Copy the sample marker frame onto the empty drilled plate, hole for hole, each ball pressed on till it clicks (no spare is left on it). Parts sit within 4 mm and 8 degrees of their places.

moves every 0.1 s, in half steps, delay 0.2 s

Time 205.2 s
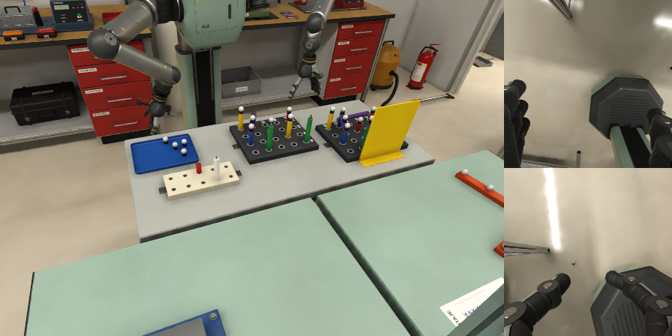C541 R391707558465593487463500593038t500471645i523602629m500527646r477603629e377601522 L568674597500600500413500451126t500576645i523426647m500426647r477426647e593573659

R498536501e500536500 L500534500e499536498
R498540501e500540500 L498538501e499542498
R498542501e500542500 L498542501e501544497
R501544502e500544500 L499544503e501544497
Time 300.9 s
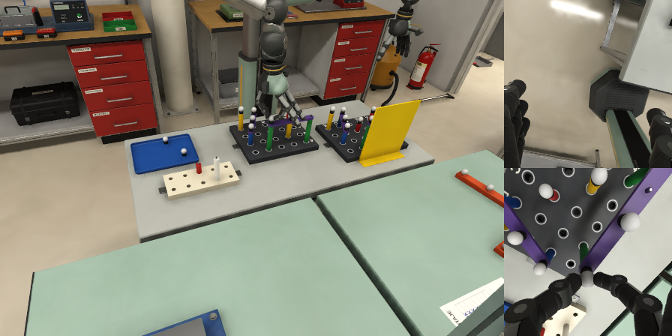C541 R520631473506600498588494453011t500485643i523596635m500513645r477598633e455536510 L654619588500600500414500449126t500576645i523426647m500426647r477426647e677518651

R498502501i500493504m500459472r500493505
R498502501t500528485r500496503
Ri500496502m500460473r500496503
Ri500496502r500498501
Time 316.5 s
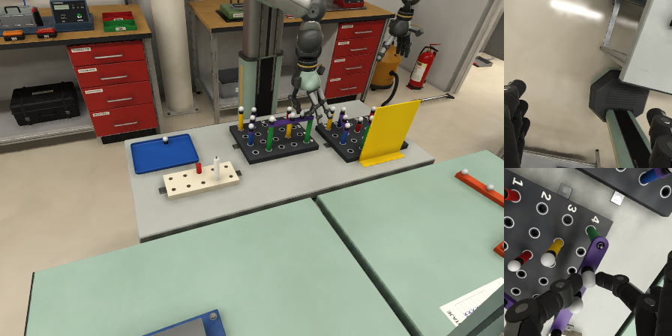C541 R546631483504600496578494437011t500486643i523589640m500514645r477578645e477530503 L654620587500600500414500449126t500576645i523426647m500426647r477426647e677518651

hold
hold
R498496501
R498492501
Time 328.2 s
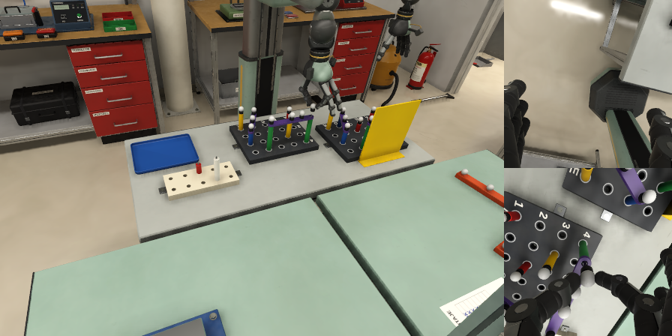C541 R555626486504600496578494438014t500483645i523583643m500515647r477582643e484529502 L654619588500600500414500449126t500576645i523426647m500426647r477426647e677518651

R494500501
hold
hold
R498498501
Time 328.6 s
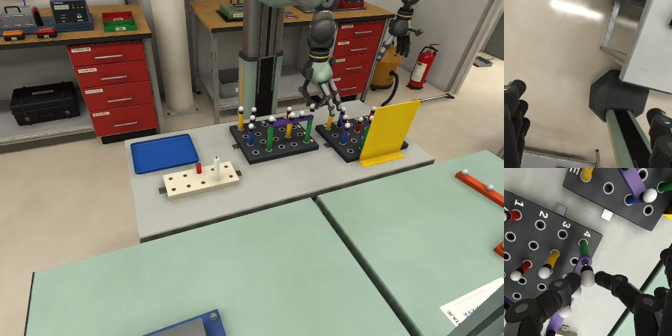C541 R554626486504600496578494438014t500483645i523583643m500515647r477582643e483529503 L654619588500600500414500449126t500576645i523426647m500426647r477426647e677518651

hold
R499504503
R500512504
R499516503
R498514501
R498514501e506500499
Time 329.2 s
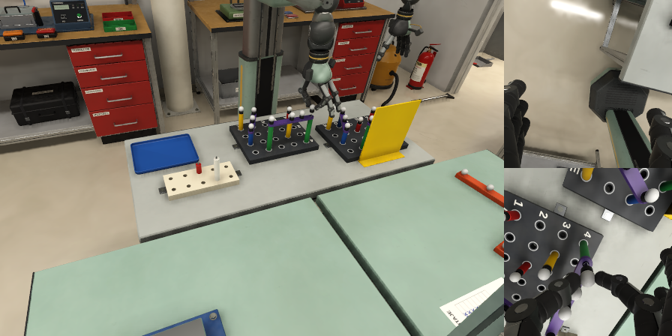C541 R554627487504600496578494438014t500483645i523583643m500515647r477582643e484530502 L654619588500600500414500449126t500576645i523426647m500426647r477426647e677518651

R499512503
R499506503
hold
R496502502
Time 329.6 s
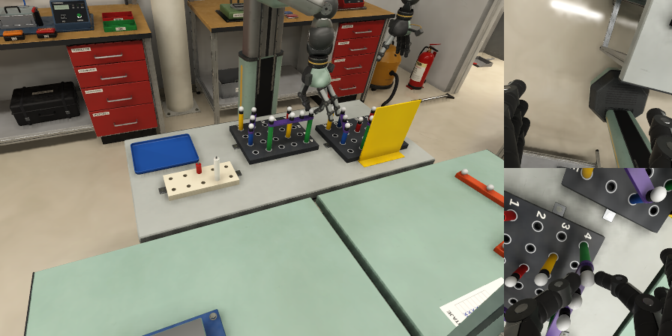C541 R555631486504600496578494438014t500483645i523583643m500514647r477582643e485531502 L654620588500600500414500449126t500576645i523426647m500426647r477426647e677519652

hold
Rt500507497m500489496r500501500
Rt500512495i500501500m500482492r500502500
Rt500516493i500499500m500477489r500500501
Rt500517493i500497501m500475488r500497502
Rt500518492m500474487
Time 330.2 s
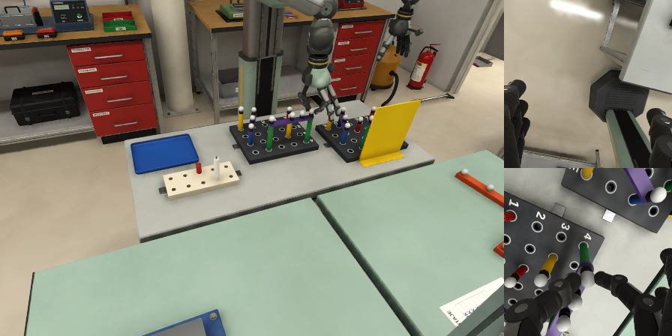C541 R555631487504600496578494438013t500484644i523583643m500514646r477584642e485531502 L654619588500600500414500449126t500576645i523426647m500426647r477426647e677519651

Rt500518492i500497502m500473486r500498501
Rr500499500
Ri500498501r500499500
Rr500498500
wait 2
R496510502
R496520502
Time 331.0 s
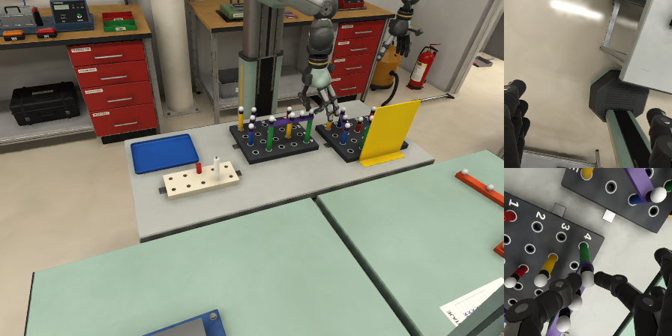C541 R555631487504600496578494438012t500484644i523578645m500514646r477578644e485531502 L654619588500600500414500449126t500576645i523426647m500426647r477426647e677519651

R496526502
R496530502t500519492m500471485r500499501
R494530501t500521490m500466481
R491526500t500524488m500461477
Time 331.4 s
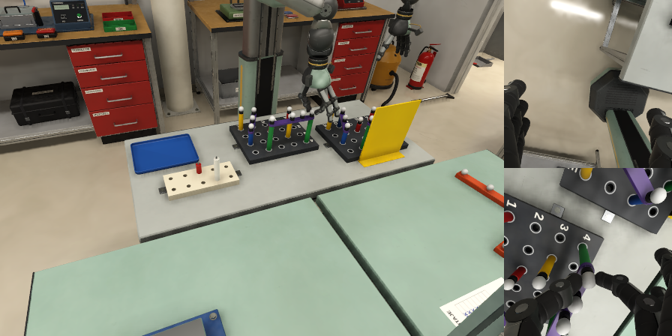C541 R555632487505600495578493438012t500486643i523578645m500515646r477578644e485532502 L654619588500600500414500449126t500576645i523426647m500426647r477426647e677518651

R492514502t500527486m500457473
R492500502t500528485m500455471
R494500501t500528484m500455470
R495500503m500456471
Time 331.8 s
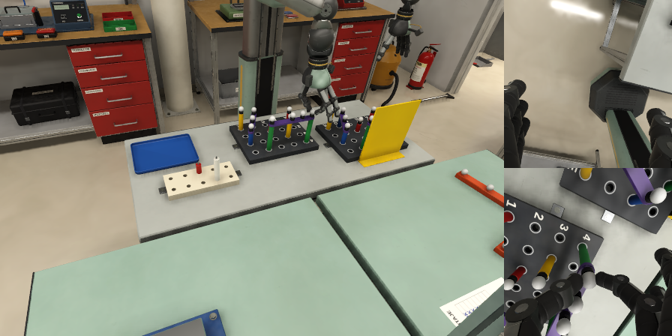C541 R555631486505600495578493438011t500486643i523578645m500515645r477577645e485531502 L654620588500600500414500449126t500576645i523426647m500426647r477426647e677519651

Rt500527485m500457472
Rm500458473
hold
Rt500525487i500499500m500461476
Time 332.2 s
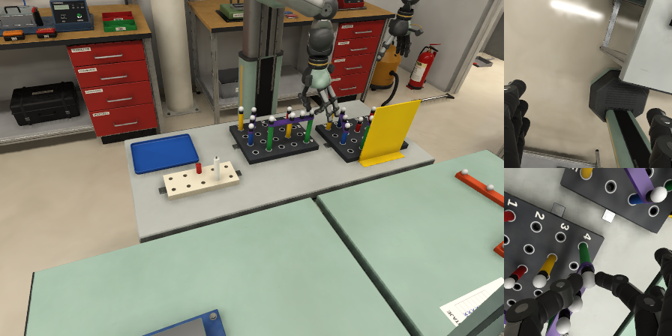C541 R555631486504600495578494438011t500486643i523578645m500514646r477577645e484531502 L654619588500600500414500449126t500576645i523426647m500426647r477426647e677519652

R498498501t500520491i500496502m500468483r500497501
R498494501t500518492i500497501m500470485r500498501
R498492501t500520491i500499500m500468484r500499500
R498492501t500520491i500501499m500469484r500501500
Rt500519491i500502499m500470485
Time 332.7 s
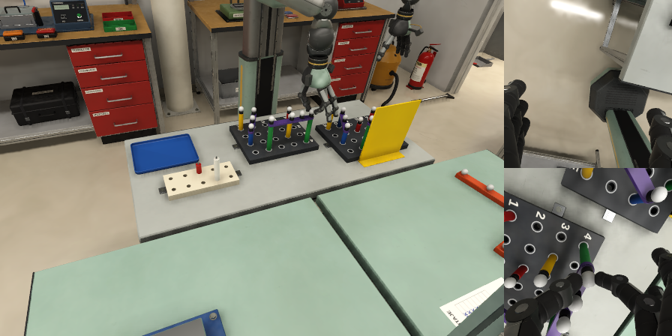C541 R555631486504600496578494438011t500485644i523575646m500514646r477576646e484531502 L654619588500600500414500449126t500576645i523426647m500426647r477426647e677519652

Rt500518492m500472486
Rm500474487
R499500503t500516493i500501500m500475488r500500499
R497504503m500476489
R496508502
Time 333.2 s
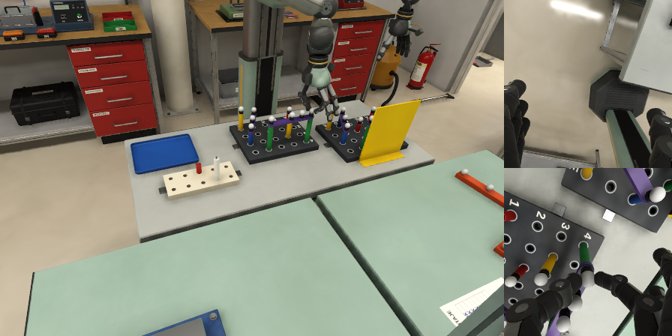C541 R555630486504600496578494438012t500485644i523577645m500514646r477577646e484531502 L654619588500600500414500449126t500576645i523426647m500426647r477426647e677519652

Rt500515493m500477489r500501500
Rt500516493m500476488
Rt500518492m500473487
Rt500520491m500471485
